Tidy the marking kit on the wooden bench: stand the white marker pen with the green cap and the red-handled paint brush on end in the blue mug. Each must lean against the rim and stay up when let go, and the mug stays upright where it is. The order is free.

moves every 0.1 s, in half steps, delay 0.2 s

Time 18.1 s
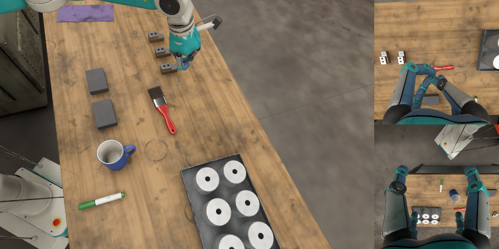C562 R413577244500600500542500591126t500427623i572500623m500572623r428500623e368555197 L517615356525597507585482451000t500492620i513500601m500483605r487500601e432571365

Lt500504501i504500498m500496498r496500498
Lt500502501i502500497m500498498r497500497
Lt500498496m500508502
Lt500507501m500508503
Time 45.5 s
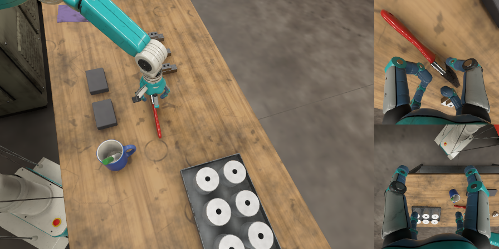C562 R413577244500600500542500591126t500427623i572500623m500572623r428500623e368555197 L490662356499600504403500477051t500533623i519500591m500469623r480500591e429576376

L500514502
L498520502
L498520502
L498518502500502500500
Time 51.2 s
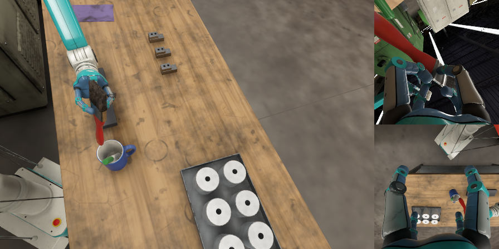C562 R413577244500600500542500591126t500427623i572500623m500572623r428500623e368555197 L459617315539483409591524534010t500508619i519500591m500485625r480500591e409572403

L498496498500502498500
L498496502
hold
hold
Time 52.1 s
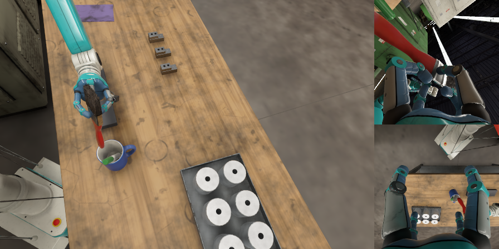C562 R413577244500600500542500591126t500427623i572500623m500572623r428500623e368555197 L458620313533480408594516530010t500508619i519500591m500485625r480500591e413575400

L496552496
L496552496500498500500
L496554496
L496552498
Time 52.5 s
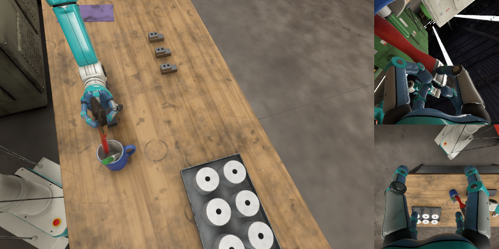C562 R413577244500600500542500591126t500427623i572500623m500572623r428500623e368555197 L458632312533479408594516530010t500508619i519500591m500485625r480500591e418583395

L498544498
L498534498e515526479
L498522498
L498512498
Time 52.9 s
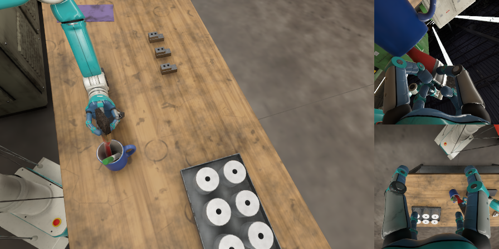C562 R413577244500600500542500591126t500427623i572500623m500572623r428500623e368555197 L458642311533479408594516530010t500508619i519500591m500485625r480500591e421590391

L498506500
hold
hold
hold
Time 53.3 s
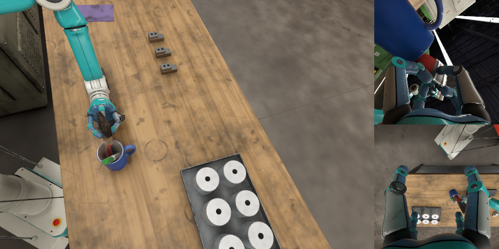C562 R413577244500600500542500591126t500427623i572500623m500572623r428500623e368555197 L458645311533479408594516530010t500508619i519500591m500485625r480500591e422592390

Lt500516500m500490500
Lt500519502m500487502
Lt500521503m500490500
Lt500525503m500488500
Lt500526501m500487500
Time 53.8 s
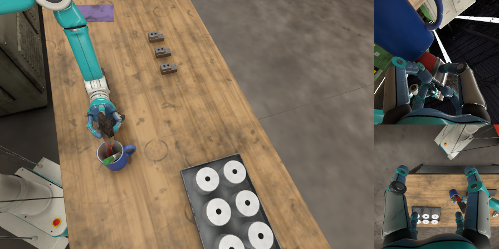C562 R413577244500600500542500591126t500427623i572500623m500572623r428500623e368555197 L458645311533479408594516530032t500523620i519500591m500477626r480500591e422592390

Lt500519500m500485500
Lt500508500m500484500
Lm500485499
Lm500488498
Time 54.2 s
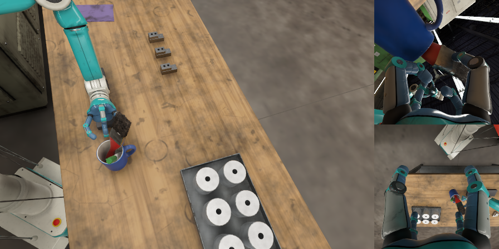C562 R413577244500600500542500591126t500427623i572500623m500572623r428500623e368555197 L458644311533479408594516530073t500550622i519500591m500463626r480500591e422592390

Lt500501500
hold
hold
L497498522
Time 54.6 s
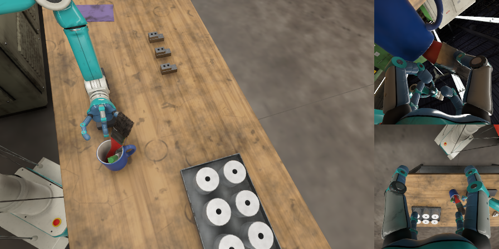C562 R413577244500600500542500591126t500427623i572500623m500572623r428500623e368555197 L458644311533479408594516530087t500550623i519500591m500450624r480500591e422592390

L494494548
L489482572
L483466581
L479456573
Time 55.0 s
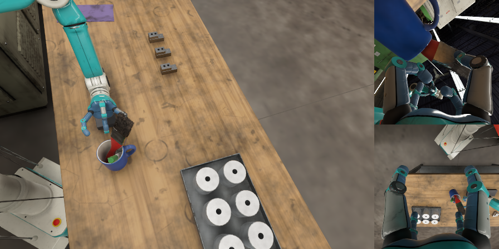C562 R413577244500600500542500591126t500427623i572500623m500572623r428500623e368555197 L458644318533479408594516531089t500551623i519500591m500449624r480500591e418589395

L480454553
L485462539
L489472528
L494482514
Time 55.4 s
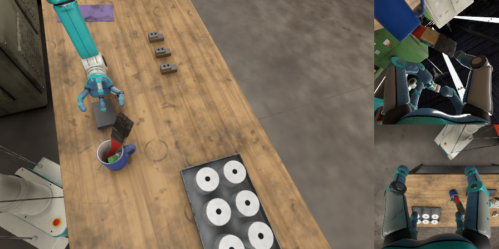C562 R413577244500600500542500591126t500427623i572500623m500572623r428500623e368555197 L454636331534479408594516531089t500551623i519500591m500449624r480500591e412582402

L498492506
hold
hold
hold
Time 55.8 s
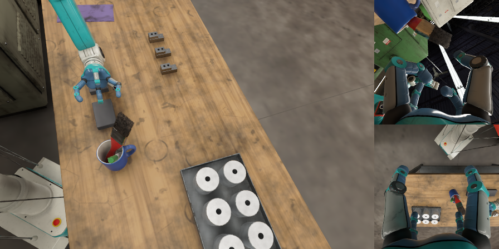C562 R413577244500600500542500591126t500427623i572500623m500572623r428500623e368555197 L453633335534479408594516531089t500551623i519500591m500449624r480500591e408579405

hold
hold
hold
hold
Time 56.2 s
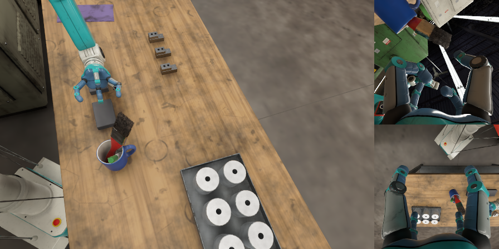C562 R413577244500600500542500591126t500427623i572500623m500572623r428500623e368555197 L453633335533479408594516531089t500551623i519500591m500449624r480500591e408579405

hold
hold
hold
hold
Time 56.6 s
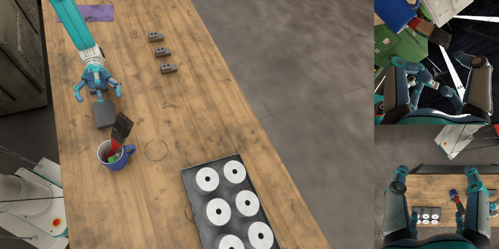C562 R413577244500600500542500591126t500427623i572500623m500572623r428500623e368555197 L453633335533479408594516531089t500551623i519500591m500449624r480500591e409579405

done
